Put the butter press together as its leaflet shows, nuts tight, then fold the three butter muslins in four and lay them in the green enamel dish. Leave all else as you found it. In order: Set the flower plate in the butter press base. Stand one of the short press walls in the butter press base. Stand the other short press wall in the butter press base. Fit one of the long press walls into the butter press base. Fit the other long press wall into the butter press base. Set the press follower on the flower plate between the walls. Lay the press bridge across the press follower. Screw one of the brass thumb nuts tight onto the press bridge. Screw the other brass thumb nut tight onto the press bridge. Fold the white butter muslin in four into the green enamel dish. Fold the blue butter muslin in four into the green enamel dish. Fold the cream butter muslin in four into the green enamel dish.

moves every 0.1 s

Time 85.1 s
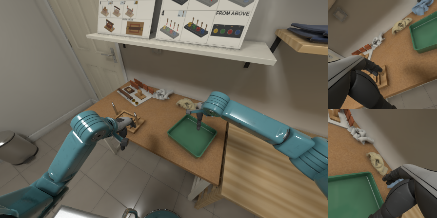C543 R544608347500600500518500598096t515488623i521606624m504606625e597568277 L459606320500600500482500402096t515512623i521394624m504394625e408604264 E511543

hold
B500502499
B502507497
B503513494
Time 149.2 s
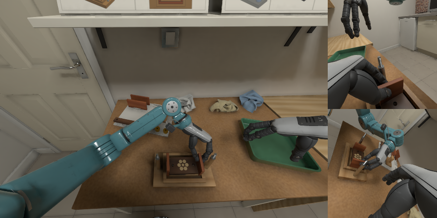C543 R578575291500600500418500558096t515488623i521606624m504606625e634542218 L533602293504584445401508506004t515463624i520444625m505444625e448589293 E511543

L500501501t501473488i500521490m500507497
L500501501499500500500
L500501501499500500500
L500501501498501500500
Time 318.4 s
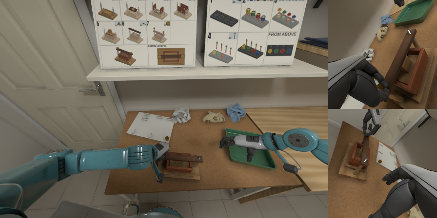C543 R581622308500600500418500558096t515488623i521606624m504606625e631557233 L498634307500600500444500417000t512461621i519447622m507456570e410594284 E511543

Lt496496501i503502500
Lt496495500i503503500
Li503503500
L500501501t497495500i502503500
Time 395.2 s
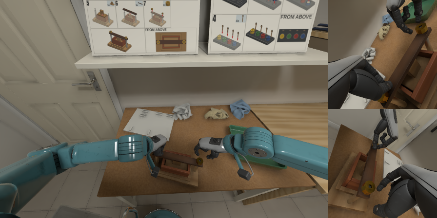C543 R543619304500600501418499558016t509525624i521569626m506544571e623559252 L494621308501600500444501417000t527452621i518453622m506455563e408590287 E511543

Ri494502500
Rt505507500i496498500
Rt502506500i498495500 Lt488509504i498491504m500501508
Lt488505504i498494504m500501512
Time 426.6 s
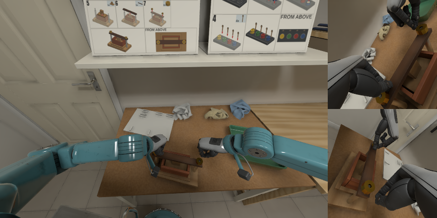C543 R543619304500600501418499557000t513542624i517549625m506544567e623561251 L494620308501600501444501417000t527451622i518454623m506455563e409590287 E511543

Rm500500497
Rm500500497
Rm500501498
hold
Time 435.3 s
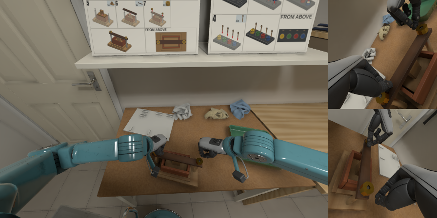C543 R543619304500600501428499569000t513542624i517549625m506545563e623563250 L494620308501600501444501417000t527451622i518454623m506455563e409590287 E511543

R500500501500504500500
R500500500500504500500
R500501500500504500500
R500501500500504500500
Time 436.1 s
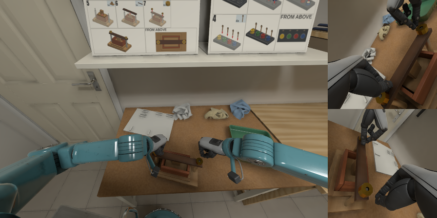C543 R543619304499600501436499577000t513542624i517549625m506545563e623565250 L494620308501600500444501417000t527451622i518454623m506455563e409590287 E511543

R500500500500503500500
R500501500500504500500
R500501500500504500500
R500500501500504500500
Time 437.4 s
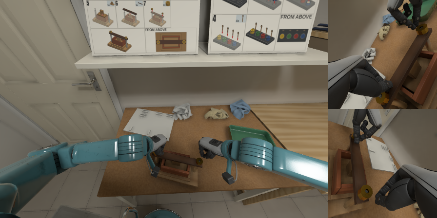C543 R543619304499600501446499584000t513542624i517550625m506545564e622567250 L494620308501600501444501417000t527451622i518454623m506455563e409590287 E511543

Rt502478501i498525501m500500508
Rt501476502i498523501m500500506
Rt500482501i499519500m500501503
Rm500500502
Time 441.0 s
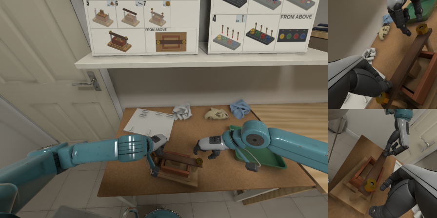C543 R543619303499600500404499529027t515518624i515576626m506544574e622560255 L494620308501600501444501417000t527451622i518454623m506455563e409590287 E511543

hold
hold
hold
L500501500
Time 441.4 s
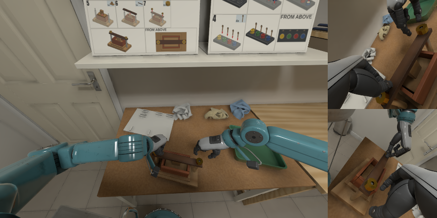C543 R543619304500600500403499526027t515518624i515576626m506544574e621560255 L494620308501600500444501417000t527451622i518454623m506455563e409590287 E511543

L501501499
L503499499500500501500
L506495498i504521488
L509493498500500501500
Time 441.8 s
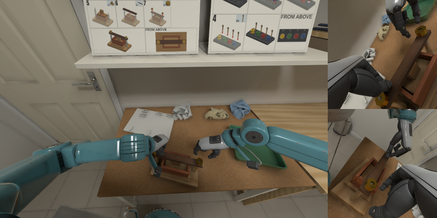C543 R543619304500600500403499526027t515518624i515576626m506544574e621560255 L496619307500600500444500417000t527450622i518454623m506455563e411590288 E511543

L510493497
L509495497
L508496498
L506497499t491486493i503515492m500499498
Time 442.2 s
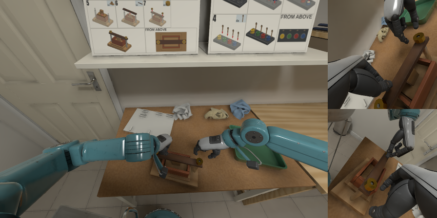C543 R543619304500600500403500526027t515518624i515576626m506544574e621560255 L500617306499600500444500417000t527450622i518453623m506455563e416591290 E511543

L505498500t491494497i501507497m500499497
Lt490502500i499500501
Lt490504500i498498501m500500501
L500500500t491503500m500501504
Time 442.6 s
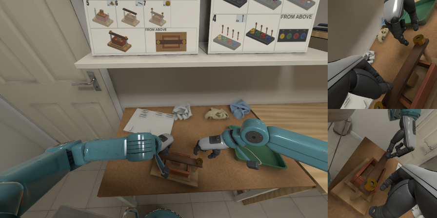C543 R543619304500600500403499526027t515518624i515576626m506544574e621560255 L501616306499600500444500417000t525454622i517450625m506454561e418591290 E511543

Li498500500m500502505
Lt495502500i498497501m500501504
Lt506494497i496481503m500502507
Lt529484489i497455500m499495535
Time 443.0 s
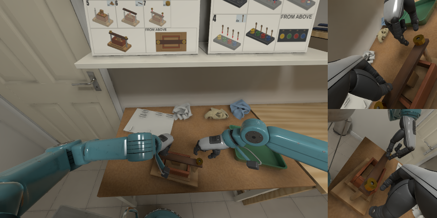C543 R543619304500600500403499526027t515518624i515576626m506544574e621560255 L501616306499600500444500417000t527453621i515439628m506457569e418591290 E511543

Lt540469477i503428485m497456559
Lt532460465i509424468m500400537
Lt507456460i506448472m503401503
Lt493469471i503476481m499440482
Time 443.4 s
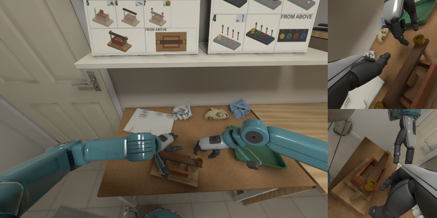C543 R543619304500600500403499526027t515518624i515576626m506544574e621560255 L501616306499600500444500417031t565407582i522361603m507360614e418591290 E511543

Lt493485486i504494494m498482488
Lt497498500i500507507m497500500
Lt499514510i494536524m498542517
Lt490529514i491569527m500588502
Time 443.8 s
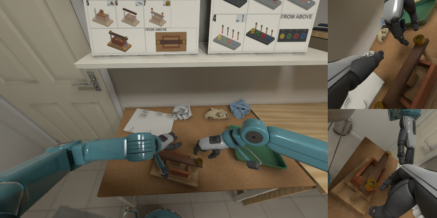C543 R543619304500600500403499526027t515518624i515576626m506544574e621560255 L501616306499600500444500417012t557406582i519380617m504378622e418591290 E511543

Lt477541508i495577516m502593465
Lt468542496i499553503m503559453
Lt475531492i501525497m502518468
Lt487516495i500507499
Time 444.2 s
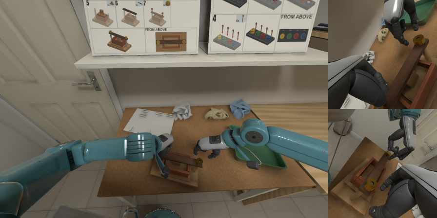C543 R543619304500600500403499526027t515518624i515576626m506544574e621560255 L501616306499600500444500417000t526452582i516445626m506456580e418591290 E511543

Lt495505498i500503499m500501494
Lt497503499i501504499m500500495
R499500499500502500500 L500500499i501505499
R498500498500504500500 L501500499
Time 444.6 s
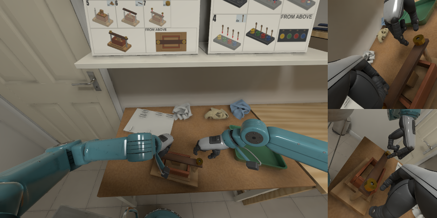C543 R542619303500600500404499528027t515518624i515576626m506544574e622560255 L501616306499600500444500417000t522455580i517450625m506456575e418591290 E511543

R497500496500506500500 L501501498t499501500
R496500495500507500500 L501501498
R496500494500509500500 L502501497
R495499494500510500500 L502501497
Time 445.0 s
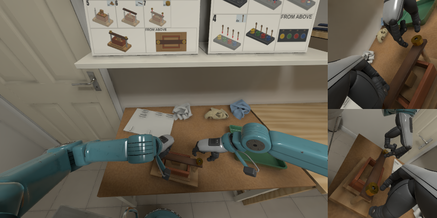C543 R541619301500600500408500539027t515518624i515576626m506544574e622560253 L502617305499600500444500417000t521456580i517452625m506456575e418592290 E511543

R495499494500510500500 L502502497
R495499495500510500500 L502502498
R496500495500510500500 L501502498
R496500496500510500500 L501502498
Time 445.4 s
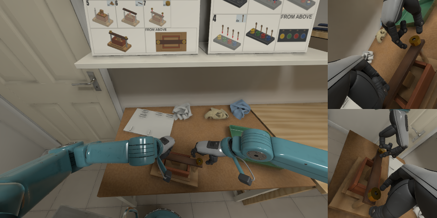C543 R539618299500600500415500552027t515518624i515576626m506544574e622562252 L502618304499600500444500417000t521456580i517452625m506456575e419593289 E511543

R496500496500510500500 L501503498
R497501496500510500500 L501503499
R498501497500509500500 L501503499
R498500498500507500500
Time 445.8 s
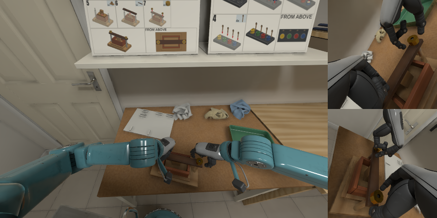C543 R538618298500600500423500564027t515518624i515576626m506544574e622564251 L503619303499600500444500417000t521456580i517452625m506456575e419593289 E511543

R498500499500505500500 L500502500
R499500499500504500500
hold
hold
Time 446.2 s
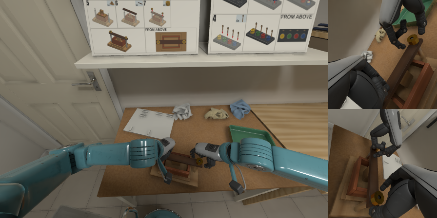C543 R537618297500600500426500567027t515518624i515576626m506544574e622565251 L503619303499600500444500417000t521456580i517452625m506456575e419593289 E511543

hold
L500502500
L500505500
L500507500
L499508500499500500500i500501500
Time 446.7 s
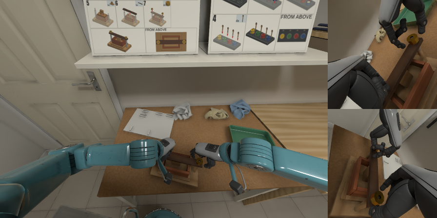C543 R537618297500600500426500567027t515518624i515576626m506544574e622565251 L503620304500600500444500417000t521456580i517453624m506456575e419594288 E511543

L499509499499500500500
L499510498i500498501
L499511498
Li499497501
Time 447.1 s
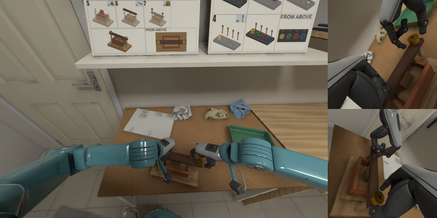C543 R537618297500600500426500567027t515518624i515576626m506544574e622566251 L503620304501600501444501417000t521456580i518455623m506456575e418594288 E511543

Li499496501
Li499495502
L498512497
Li499497501
Li499496501
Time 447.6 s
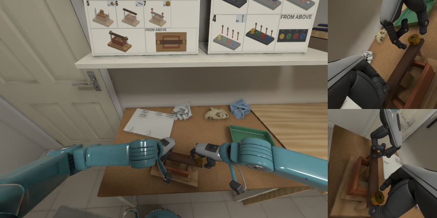C543 R537618297500600500426500567027t515518624i515576626m506544574e622566251 L503620304501600501444501417000t521456580i518455623m506456575e418594288 E511543

Li499495502
L498511496
hold
L498512497i499494502
Li499493502
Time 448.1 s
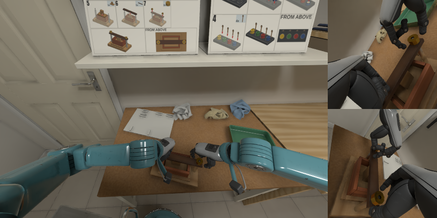C543 R537618297500600500426500567027t515518624i515576626m506544574e622566251 L503620304501600501444501417000t521456580i518455624m506456575e418594288 E511543

hold
Li498492502
Li498491503
Rt500505500i500494500 Li498490503
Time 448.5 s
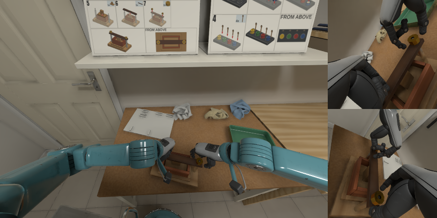C543 R537618297500600500426500567027t515518624i515576626m506544574e622566251 L503620304501600501444501417000t521456580i518454624m506456575e418594288 E511543

hold
Rt500505500i500494500 Li498492502
Rt500504500i500493500
Rt500504500i500493500 Li498491502
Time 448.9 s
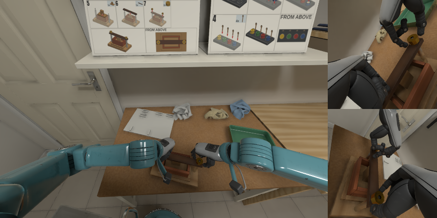C543 R537618297500600500426500567018t515523624i515569626m506543574e622566251 L503620304501600501444501417000t521456580i518454624m506456575e418594288 E511543

Rt500504500i500493500 L499511498
Rt500505500i500498500
Rt500501500i500496499
Rt501504499i501492498m500500499
Rt501508498i502488497m500500497 Li498490503
Rt501509498i502488497
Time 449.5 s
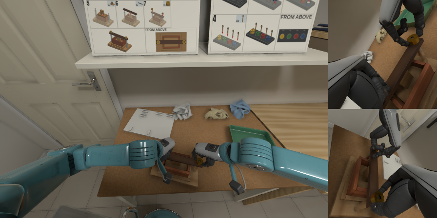C543 R537618297500600501426499567013t515526624i515565626m506544572e622566251 L503620304501600501444501417000t521456580i518454624m506456575e418594288 E511543

Rm500500497 Li498489503
Rm500500497 Li498489503
Rm500500497 Li498488503
Rm500500497
Li498488503
Rm500500497
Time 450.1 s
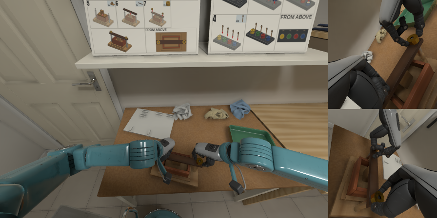C543 R537618297500600501426499567013t515526624i515565626m506544567e622566251 L503620304501600501444501417000t521456580i517454624m506456575e418594288 E511543

Li498487503
Rm500500497
hold
Li498486503
Rm500501498
hold
Li497485504
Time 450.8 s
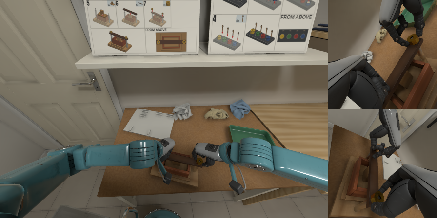C543 R537618297500600501426499567013t515526624i515565626m506545562e622566251 L503620304501600501444501417000t521456580i517453624m506456575e418594288 E511543

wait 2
Rt501504499i501496499m500500501
Rt500496500i500504500m500500502
Rt498495500i502504500m500500503
Rt493497500i507502500m500500503 Li497485503
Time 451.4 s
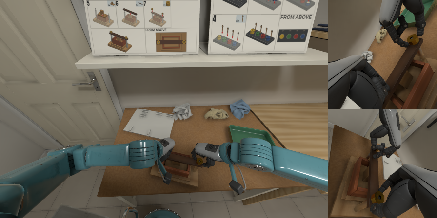C543 R537618297500600500426500567018t514523624i517568626m506545565e622566251 L503620304501600501444501417000t521456580i517453624m506456575e418594288 E511543

Rt487502500i513498500
Rt484507500i514494500m500500502
Rt489509500i510492500
Rt497509500i502491499m500499502 Li497484504
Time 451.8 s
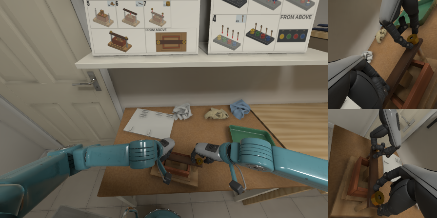C543 R537618297500600500426500567009t498529625i532562626m506545567e622566251 L503620304501600501444501417000t521456580i517453624m506456575e418594288 E511543

Rt506511499i496489498
Rt509511499i493489497m500500501
R500501501t509506500i495493498 Li497484504
Rt509504500i495494498 L499511499i497482504
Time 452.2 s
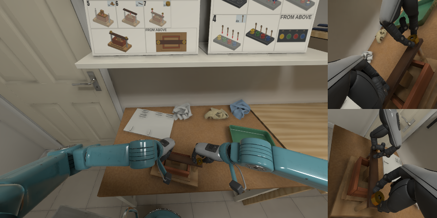C543 R537618297500600501426499567003t501534625i529558626m506544568e622566251 L503620304501600501444501417000t521456580i517452624m506456575e418594288 E511543

Rt510504500i495494498m500500501
Rt511505498i494494497 Li497484503
Rt511506498i493494497
Rt512506498i493494497 Li498486503
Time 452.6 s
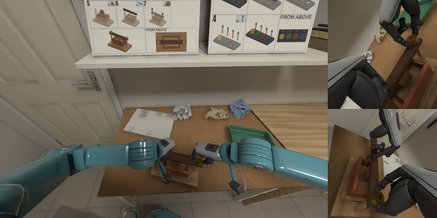C543 R537618297500600501426499567008t506529625i524562626m506544569e622566251 L503620303501600500444501417000t521456580i517452625m506456575e418594288 E511543

Rt512508498i493493497
Rt511509497i494491497
Rt509510497 Li498486503
Rt504498500i497502500
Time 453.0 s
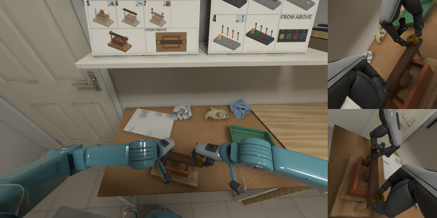C543 R537619297500600501426499567012t515527625i515564626m506544569e622566251 L503620303501600500444501417000t521456580i517452625m506456575e418594288 E511543

Rt503495500i499505500
Rt501495500 L500511500
Rt495497500i504503500
Rt488501500i511499500
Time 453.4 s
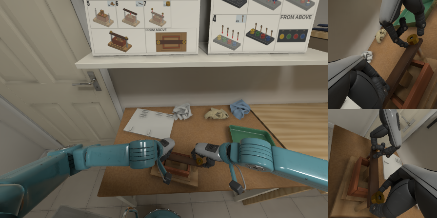C543 R537618297500600500426500567019t514522625i517569626m506544569e622566251 L503620304501600501444501417000t521456580i517453624m506456575e418594288 E511543

Rt483505500i515495500
Rt485508500i514492500
Rt493509500i506492500
Rt502511499i498490498
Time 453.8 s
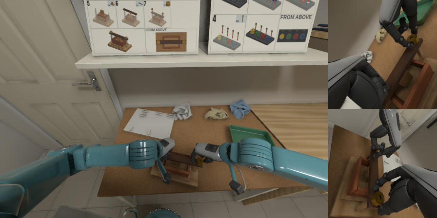C543 R537618297500600500426500567007t498530625i532561626m506544569e622566251 L503620304501600501444501417000t521456580i517453624m506456575e418594288 E511543

Rt509512499i494489497
Rt510507500i494492498
Li497485504
Rt510505499i495494498
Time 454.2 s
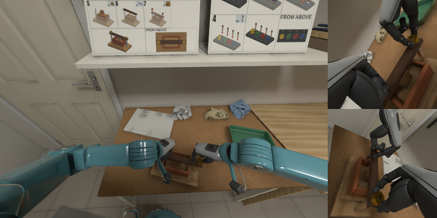C543 R537618297500600501426499567004t502532625i529559626m506544569e622566251 L503620304501600501444501417000t521456580i517452624m506456575e418594288 E511543

Rt510506498i494494497
Rt511506498i493494497 Li498487503
Rt511507498i492493497 Li497485504
Rt512508498i493492497 Li498486504
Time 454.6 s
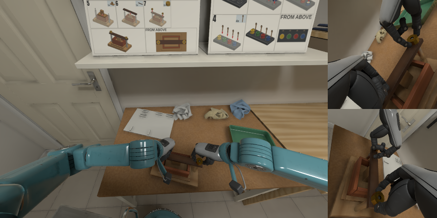C543 R537618297500600501426499567010t508528625i521563626m506544569e622566251 L503620304501600501444501417000t521456580i517452624m506456575e418594288 E511543

Rt511509497i494491497
Rt509510497 Li498488503
Rt504499500i497501500 Li498487503
Rt503497500i499503500
